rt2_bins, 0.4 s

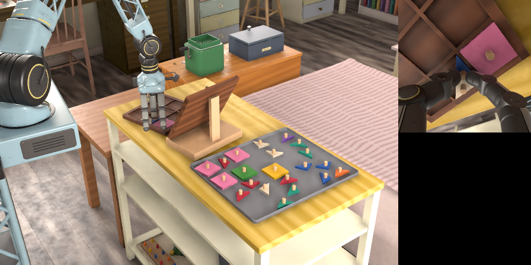R 521 300 46, 1 1 -100, -34 -94 -1, 5, tips 0 -17 177, 30 126 156, 0 11 178, -30 126 156. Base. Camera -34 -1352 983, 35 79 -51, 90 -43 -4

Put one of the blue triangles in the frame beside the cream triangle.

0 128 128 128 128 128 128 244 128 118 129 128 128 128 128 139 131 128 128 128 128 128 128
